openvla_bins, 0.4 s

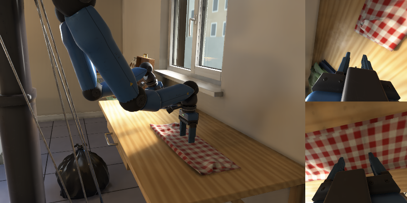R 158 162 1107, -2 97 24, 34 24 -91, 75. L 48 12 1388, 38 85 36, -75 51 -42, 37. Base. Camera 1264, 2 -97 -25

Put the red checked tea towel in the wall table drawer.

127 143 132 128 128 128 203 128 128 128 128 128 128 100 128 128 128
